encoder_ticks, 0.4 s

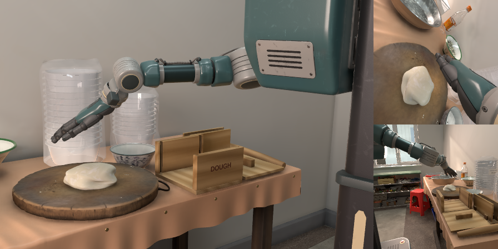R joints 62 18 -77 80 39 -59 23, 628 55 131, 11 -17 -98, 78 63 -2, 30, tips 56 104 74, 27 143 97, 4 153 102, -18 145 98, -40 123 85. Torso joints 697. Base. Camera -353 757 446, 66 -72 -21, -73 -68 2
2751,2256,1172,2959,2489,1378,2313,30,56,104,74,27,143,97,4,153,102,-18,145,98,-40,123,85,697,0,0,2048

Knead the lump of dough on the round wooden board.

2750,2256,1172,2959,2489,1379,2313,96,45,-14,117,22,131,107,4,136,108,-13,132,105,-33,125,84,697,0,0,2048
